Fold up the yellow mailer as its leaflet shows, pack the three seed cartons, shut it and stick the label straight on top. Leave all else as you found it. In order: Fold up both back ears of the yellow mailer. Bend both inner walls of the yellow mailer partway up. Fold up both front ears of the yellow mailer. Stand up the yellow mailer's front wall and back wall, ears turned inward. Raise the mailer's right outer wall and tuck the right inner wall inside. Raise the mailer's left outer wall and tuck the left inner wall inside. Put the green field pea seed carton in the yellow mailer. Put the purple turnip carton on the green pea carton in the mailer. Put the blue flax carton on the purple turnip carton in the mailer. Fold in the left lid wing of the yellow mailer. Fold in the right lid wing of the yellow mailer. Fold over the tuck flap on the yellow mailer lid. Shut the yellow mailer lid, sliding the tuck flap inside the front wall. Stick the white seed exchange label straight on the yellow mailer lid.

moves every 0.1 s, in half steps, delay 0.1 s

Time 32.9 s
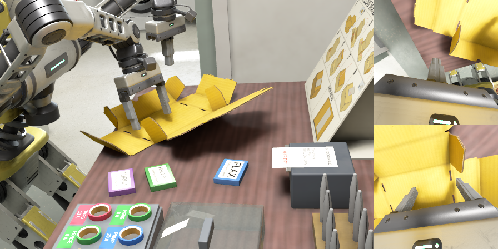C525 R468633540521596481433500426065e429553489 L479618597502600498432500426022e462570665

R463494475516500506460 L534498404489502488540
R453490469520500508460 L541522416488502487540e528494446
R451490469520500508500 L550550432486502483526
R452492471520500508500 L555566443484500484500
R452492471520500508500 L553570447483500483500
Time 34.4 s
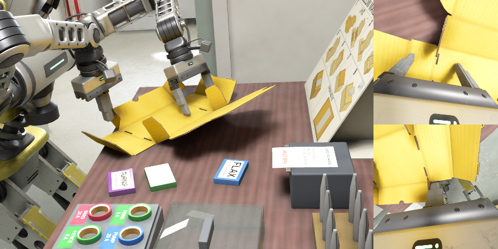C525 R444629542509599511436514425000e418556471 L498639569531591473434500425102e472578655

R515482514497486502500e510494517 L496522532505484504500
R483464487493486505500e480488497 L493522532505484504500
R472452488492486506500e477482499 L492522530505484504500
R473452507490486507500 L494522529504484502500
R475468530489486508500 L495522531504484502500
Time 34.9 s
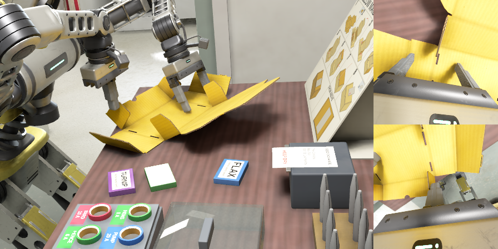C525 R443621544505600507446508416000e418553474 L497639575534591477445500417102e470578659

R478486541489488508500 L495522531505486504500
R487498529492492506500 L496522522
R497502512
hold
hold
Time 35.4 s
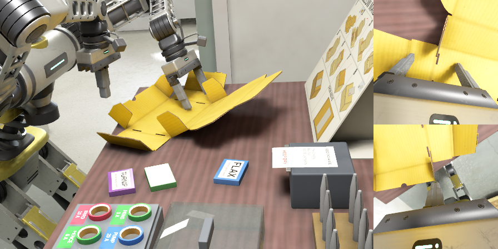C525 R439619550500600500452500412000e422550482 L496639579536591480451500413102e468578661

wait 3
R504500499
hold
R503500500
hold
hold
R498514501500502500500 L498524504
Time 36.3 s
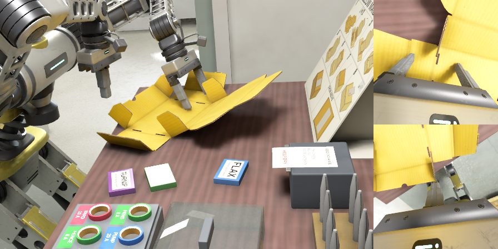C525 R439619550500600500452500412000e422550482 L496639579536591480451500413102e468578661

R497528502 L500528503505500504500
R501534502500502500500 L501532502505502504500
R509532496 L502536499
R519516492 L503536500505502504500
R525500487e497502495
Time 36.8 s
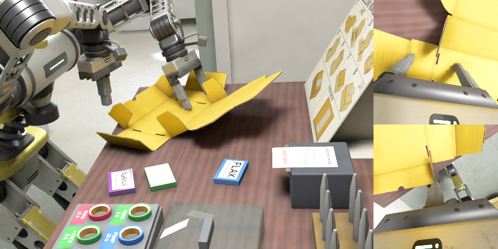C525 R440625550500600500451500413000e424552482 L496639579536591479450500414102e469578661

R530492483
R533494481
R534498483
R536502484
R536506484
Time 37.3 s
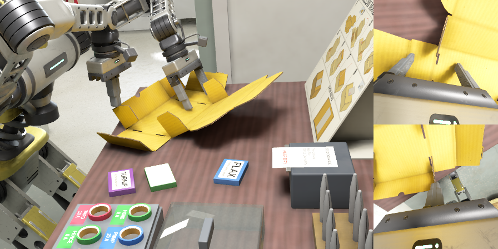C525 R447623546500600501451501413000e424554479 L497639578536591479450500414102e469578661

R534512486
R532518487
R528522487 L499536506504502502500
R517518493 L499536506500500493500
R508516497 L499536506494500485500
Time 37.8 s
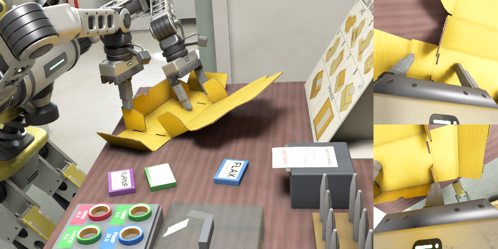C525 R454625543501600501451501413000e426557478 L497639578537590478450500414102e468579662

L499536506492500479500e496516515
L499536506492498479500
L499536506497498490500
hold
hold
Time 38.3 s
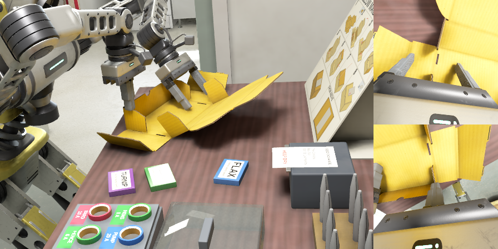C525 R454625543500600501451501413000e425557478 L497638578554578469450500414102e466581666

L501536504504500502500
R504512499498502501500 L500536503502500499500
R510500500 L500536503503502498500
R522486496499502498500
R548478478497502495500e494492502
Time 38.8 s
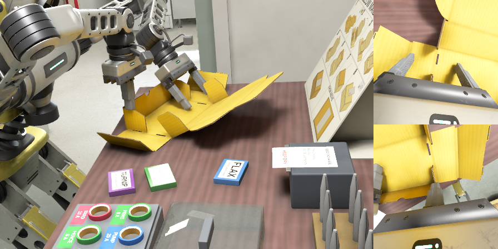C525 R456624542500600500450500414000e426557478 L497638578555577468449500414102e466582667

R569476458493502490500
R582480449493500487500
R585482447493500487500
R584484445493500490500
R584488445493500490500e508506501 L501536504503500500500
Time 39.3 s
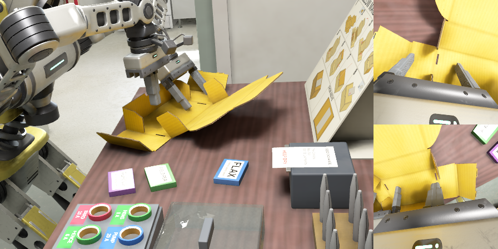C525 R476618530509599495449500414000e426558477 L497638578555577468449500414102e466582667

R584500445e512512503
R577512452e520520503
R548526471e517520500
R516534491e508514497
R493536505 L501536504503498500500
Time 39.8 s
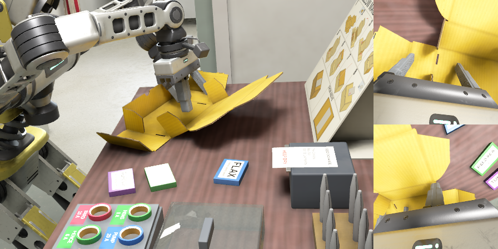C525 R490621520512599493449500414000e429562477 L497638578555577468449500414102e466582667

R485532510
R480514514498500497500
R479500515496500491500
R479492515493500487500
R477492516492500489500
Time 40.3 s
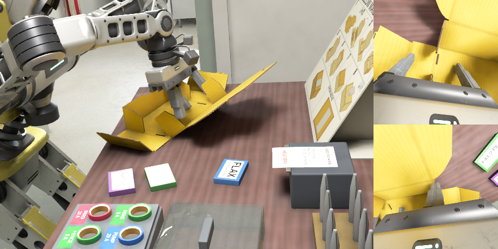C525 R485624523518598490449500414000e427560476 L497638578555577468449500414102e466582667

R476496517493500490500
R476498517495500489500
R476502517493500487500
R477504519492500489500
R478508521492500489500e494476519
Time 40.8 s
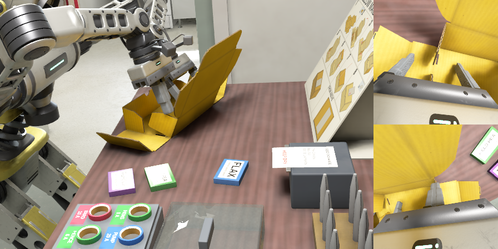C525 R478623528530594483449500414000e424555478 L496638578555577468449500414102e466582667

R477512519493500490500
R478516518493500490500
R480516517493500490500 L502534503
R490512510495500493500 L502522503502498499500
R498508504 L502510503498500497500
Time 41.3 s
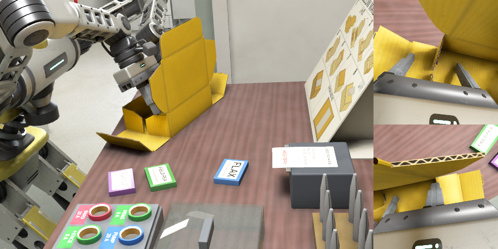C525 R473624532539589477449500414000e423551483 L496638578554577467448500414102e466582667

L504508502
L504508502499498496500
hold
hold
L501510502499500498460
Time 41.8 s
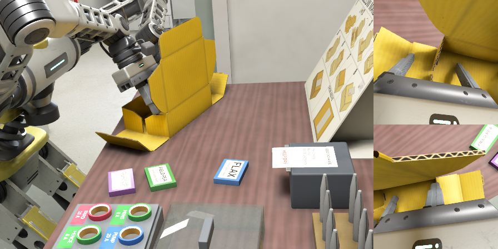C525 R472625532539589477449500414000e423551483 L497638578555576467449500414102e466582667

L501510502499500498460
L501510502499498498460
L501510502499498498460
L501510502499500498460
L501510502499500498473
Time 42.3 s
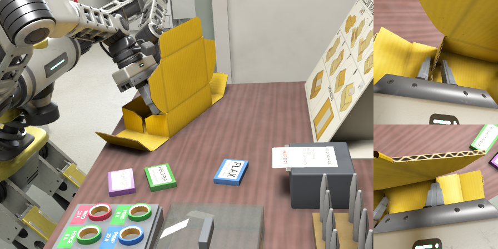C525 R472625532539589477449500414000e423551483 L497638578556576467449500414017e466582667

hold
hold
R502506499
R503490505 L501514502
R498474504502500503500 L501514502499500496500
R472476478508500511500 L500516500
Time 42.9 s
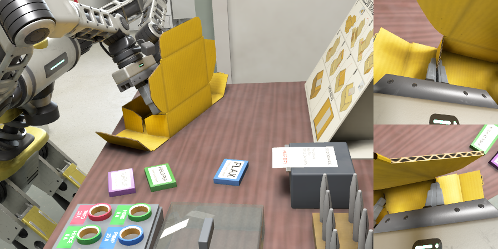C525 R472623533538590477449500414000e423550483 L497637578556576466449500414002e465582668

R442492443516500523500 L500516500498500494500
R426504425521500529500e430536402
R424506424519502530500
R423504427518502532500
R427508429518500532500
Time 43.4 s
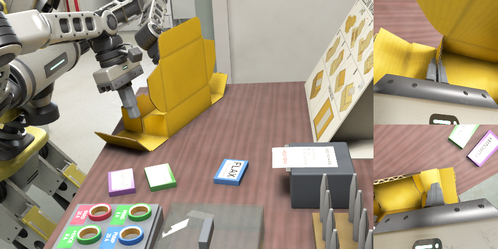C525 R456621517518598491448502414000e405560460 L496637578555576466448500415002e466582667

R440528440516500526500
R457552457511500519500
R479578481505500511500e490536480
R496590498e513524493
R502562503
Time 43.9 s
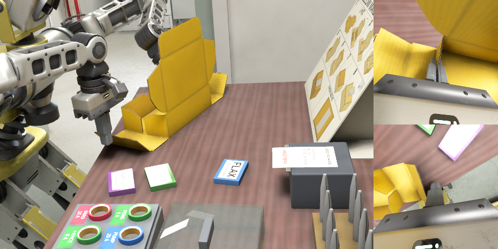C525 R444634506501600502448502414000e398572451 L496637578556576466448500415002e466582667

hold
hold
hold
R517502524500500500536
R531504547
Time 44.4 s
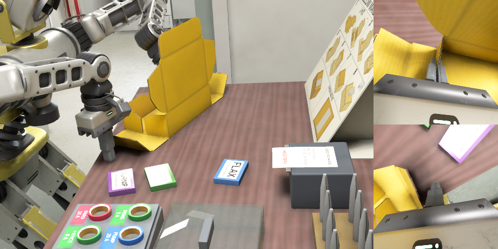C525 R445639507501600502448502414000e401572452 L496637578556576466448500415002e466582667

R531504547
R522502534
R512498521508502497500
R508492511514500492500
R509488509522500486500
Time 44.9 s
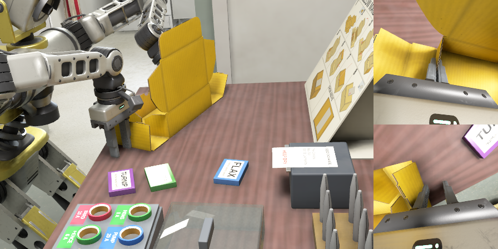C525 R450639516502600504448505415035e408570455 L497637578556576466448500414002e465582668

R511484512526500484500
R512478516520500486500e471508487
R514474522511500492500
R517474527
R521478529
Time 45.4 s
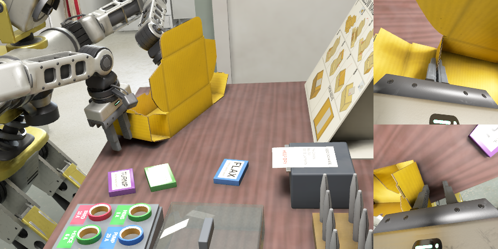C525 R452634518511598518449521417034e402572452 L497637579556576466448500414003e465582668

R522482531
R521486532
R519488530 L494516492497502495500
R517490527
R514486520
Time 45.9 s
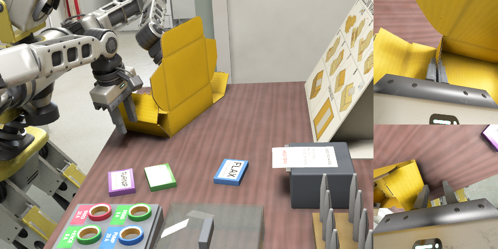C525 R456627525512597519449522417035e407567456 L497637579556575466449500414003e465582668

R511482512
R513478515
R515476521e514478520
R519484530e523478525
R523496535499500498500e530482528
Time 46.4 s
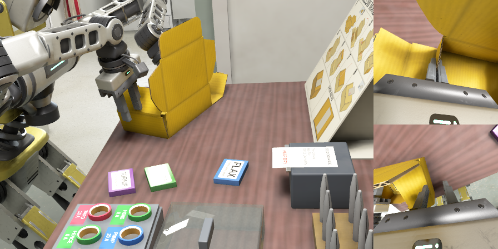C525 R459621530512598519449522417036e412563461 L496637578556575466448500415002e465582668

R521508532496500491500e524484527
R519514526491500484500e517480527
R516514523485500479500
R518512522479500478500
R519512516476502477500
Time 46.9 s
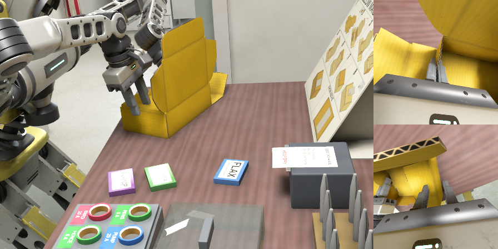C525 R463623537524597510452521415036e417556470 L496637578556575465448500415002e465582668

R517514507473504480500
R514516500471506484500
R511520495471506484500
R511522492472506481500
R513522488472506478500e515472566
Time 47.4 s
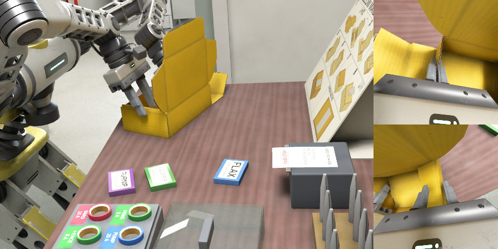C525 R466626538540591486451508413036e422548485 L496637578556575466448500414002e465582668

R515522487474506477500
R514522485476506477500
R513526483480504480500
R511526485484502482500
R505524487
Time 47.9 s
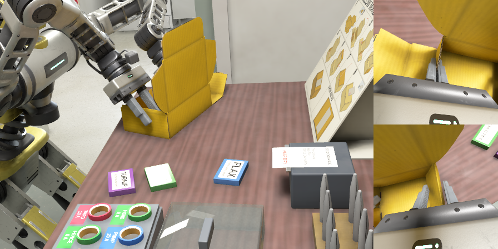C525 R470632535556576466448500415036e426545500 L496637578556575466448500414002e466582668

R500518490496500498500
R500520493497500502500
R500522497
R500520497
hold
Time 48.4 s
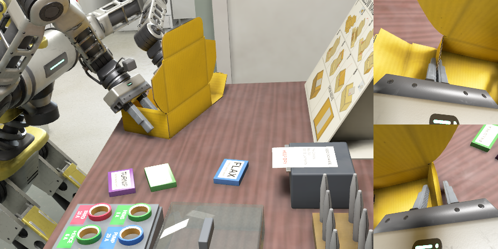C525 R470634534559573465448500414036e428546501 L496637578557575466448500414002e466582667

R500516497497502502500
hold
hold
L503502500500500500500
hold
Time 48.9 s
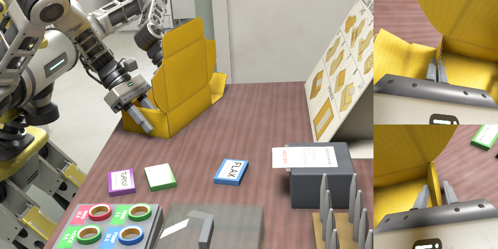C525 R470635534557574464448499415036e428546501 L496637578557575466448500414002e466582667

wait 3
R502514496
hold
hold
R502514496496500498464 L502502499500500500511
R501512494498500497500
R499510491499500496500
